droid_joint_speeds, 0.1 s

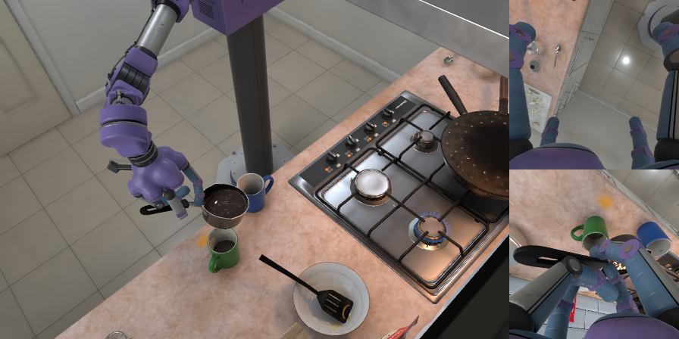R joints 43 63 69 120 -147 -32, 550 -714 229, 19 11 -97, 25 95 16, 0, tips 0 28 129, 10 -6 173, 0 38 187, -10 -5 174. L joints 44 105 132 -97 120 -114, 344 358 420, 28 -10 -95, -44 -90 -3, 195, tips 0 110 179, 110 0 179, 0 -110 179, -110 0 179. Camera 1104 -930 1061, -48 39 -79, 70 71 -8

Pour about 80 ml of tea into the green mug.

[-0.12, -0.03, 0.27, 0.22, -0.05, -0.24, 1.00, 0.000, 0.000, 0.000, 0.000, 0.000, 0.000, 0.000, 0.000, 0.000, 0.000, 0.000, 0.000, 0.01, -0.03, 0.00, -0.04, 0.04, -0.01, 0.00, 0.000, 0.000, 0.000, 0.000, 0.000, 0.000, 0.000, 0.000, 0.000, 0.000, 0.000, 0.000]
